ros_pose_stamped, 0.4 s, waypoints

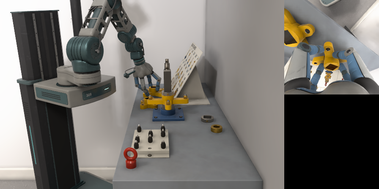R 216 376 52, 11 28 -95, -40 89 21, 69, tips 0 -42 155, 16 0 154, 0 46 157, -46 0 157. Base. Camera 1111 -841 482, -59 76 -29, 80 60 -4
pose: {position: {x: 0.2160, y: 0.3756, z: 0.0521}, orientation: {x: -0.193, y: 0.969, z: 0.127, w: 0.083}}
gripper: {position: 0.0688}
thumb: {thumb_x: 0.0000, thumb_y: -0.0418, thumb_z: 0.1553}
index: {index_x: 0.0162, index_y: 0.0000, index_z: 0.1544}
middle: {middle_x: 0.0000, middle_y: 0.0460, middle_z: 0.1571}
ring: {ring_x: -0.0456, ring_y: 0.0000, ring_z: 0.1566}
base: {forward: 0.0000, left: 0.0000, turn_left: 0.000}

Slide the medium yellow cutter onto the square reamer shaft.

pose: {position: {x: 0.2871, y: 0.3229, z: 0.1928}, orientation: {x: -0.193, y: 0.968, z: 0.132, w: 0.088}}
gripper: {position: 0.0541}
thumb: {thumb_x: 0.0000, thumb_y: -0.0084, thumb_z: 0.1405}
index: {index_x: -0.0248, index_y: 0.0000, index_z: 0.1195}
middle: {middle_x: 0.0000, middle_y: -0.0081, middle_z: 0.1261}
ring: {ring_x: 0.0079, ring_y: 0.0000, ring_z: 0.1259}
